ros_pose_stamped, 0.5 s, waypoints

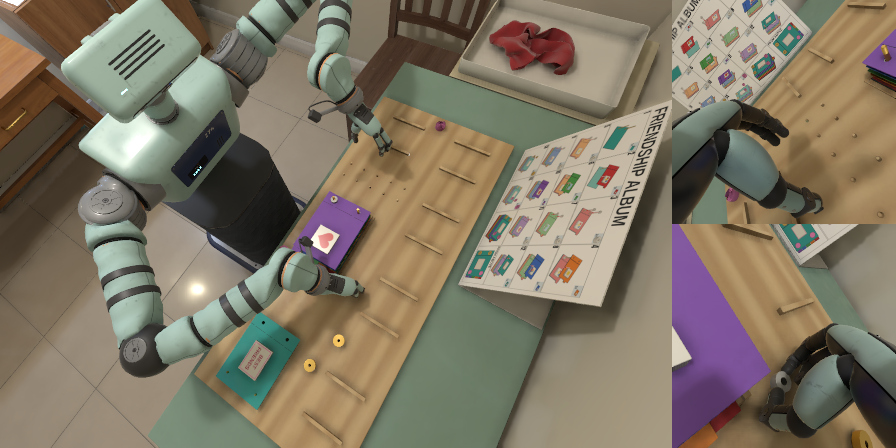R 613 -95 786, 0 0 -100, 95 30 0, 8, tips 14 24 90, 15 52 91, 5 37 62. L 493 228 893, 0 0 -100, -100 0 0, 64, tips 13 -1 105, 18 -77 106, 4 -78 105. Base. Camera 739 -164 1551, -29 24 -93, 84 53 -13
right_pose: {position: {x: 0.6130, y: -0.0955, z: 0.7862}, orientation: {x: -0.593, y: -0.805, z: -0.001, w: 0.000}}
right_gripper: {position: 0.0078}
right_thumb: {thumb_x: 0.0143, thumb_y: 0.0239, thumb_z: 0.0896}
right_index: {index_x: 0.0151, index_y: 0.0519, index_z: 0.0908}
right_middle: {middle_x: 0.0054, middle_y: 0.0366, middle_z: 0.0616}
left_pose: {position: {x: 0.4926, y: 0.2283, z: 0.8934}, orientation: {x: 0.707, y: -0.707, z: 0.001, w: 0.001}}
left_gripper: {position: 0.0637}
left_thumb: {thumb_x: 0.0128, thumb_y: -0.0010, thumb_z: 0.1047}
left_index: {index_x: 0.0180, index_y: -0.0771, index_z: 0.1056}
left_middle: {middle_x: 0.0035, middle_y: -0.0775, middle_z: 0.1055}
base: {forward: 0.0000, left: 0.0000, turn_left: 0.000}

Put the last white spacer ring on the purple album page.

right_pose: {position: {x: 0.6093, y: -0.0863, z: 0.8173}, orientation: {x: -0.593, y: -0.805, z: -0.001, w: 0.000}}
right_gripper: {position: 0.0000}
right_thumb: {thumb_x: 0.0151, thumb_y: 0.0306, thumb_z: 0.0877}
right_index: {index_x: 0.0163, index_y: 0.0461, index_z: 0.0892}
right_middle: {middle_x: 0.0054, middle_y: 0.0367, middle_z: 0.0560}
left_pose: {position: {x: 0.4927, y: 0.2280, z: 0.8935}, orientation: {x: 0.707, y: -0.707, z: 0.001, w: 0.001}}
left_gripper: {position: 0.0643}
left_thumb: {thumb_x: 0.0128, thumb_y: -0.0008, thumb_z: 0.1046}
left_index: {index_x: 0.0180, index_y: -0.0771, index_z: 0.1055}
base: {forward: 0.0000, left: -0.0002, turn_left: 0.000}
